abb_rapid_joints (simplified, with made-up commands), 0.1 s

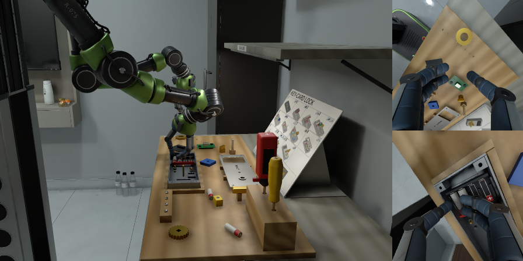R joints -29 28 46 45 -109 55, 430 88 58, -25 12 -96, 87 -41 -27, 13, tips 0 -18 145, 12 12 144, -12 12 144. L joints 16 -4 113 -13 -71 -161, 472 358 167, -1 0 -100, 82 57 -1, 31, tips 0 25 146, 12 -23 147, -12 -23 147. Torso joints 803. Base. Camera 438 -1057 465, 5 96 -27, 100 -6 0
T_ROB_R: MoveAbsJ [-28.5,28.2,46.1,44.8,-108.7,54.8], v10, fine, tool0;
T_ROB_R: g_MoveTo 12.7;
T_ROB_R: Set_thumb [0.0,-18.1,145.2];
T_ROB_R: Set_index [11.5,11.8,143.9];
T_ROB_R: Set_middle [-11.5,11.6,144.1];
T_ROB_L: MoveAbsJ [16.0,-4.0,112.6,-12.7,-71.0,-161.3], v10, fine, tool0;
T_ROB_L: g_MoveTo 30.8;
T_ROB_L: Set_thumb [0.0,24.7,145.7];
T_ROB_L: Set_index [11.5,-23.3,146.6];
T_ROB_L: Set_middle [-11.5,-23.2,146.7];
Set_torso [802.7];
Set_base [0.0,0.0,0.0];

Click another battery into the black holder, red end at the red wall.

T_ROB_R: MoveAbsJ [-28.3,29.4,42.0,44.0,-106.8,52.5], v200, fine, tool0;
T_ROB_R: g_MoveTo 19.5;
T_ROB_R: Set_thumb [0.0,-18.3,145.3];
T_ROB_R: Set_index [11.5,18.8,146.9];
T_ROB_R: Set_middle [-11.5,18.6,147.1];
T_ROB_L: MoveAbsJ [16.0,-3.9,112.5,-12.8,-71.1,-161.2], v10, fine, tool0;
T_ROB_L: g_MoveTo 31.1;
T_ROB_L: Set_thumb [0.0,25.0,145.8];
T_ROB_L: Set_index [11.5,-23.6,146.9];
T_ROB_L: Set_middle [-11.5,-23.1,147.0];
